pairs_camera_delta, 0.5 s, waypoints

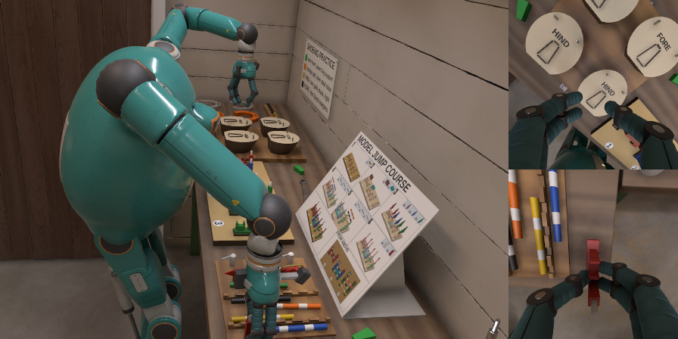R 2 285 834, -9 90 42, 24 43 -87, 5, tips 0 -10 145, 12 13 146, -12 11 146. L -42 -244 1680, -8 90 43, 80 31 -51, 28, tips 0 23 145, 12 -22 146, -12 -22 147. Base. Camera 685, 9 -90 -42

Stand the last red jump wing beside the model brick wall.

R: position x=+10 y=-116 z=-10 rotation rx=+1.4 ry=-15.0 rz=-6.7 grip=-5 thumb thumb_x=+0 thumb_y=+11 thumb_z=-5 index index_x=+0 index_y=-9 index_z=-3 middle middle_x=+0 middle_y=-10 middle_z=-3 | L: position x=-1 y=+0 z=+0 grip=+1 thumb thumb_x=+0 thumb_y=+1 thumb_z=+0 index index_x=+0 index_y=+0 index_z=+0 middle middle_x=+0 middle_y=+0 middle_z=+0 | base forward=+0 left=+1 turn_left=+0.0
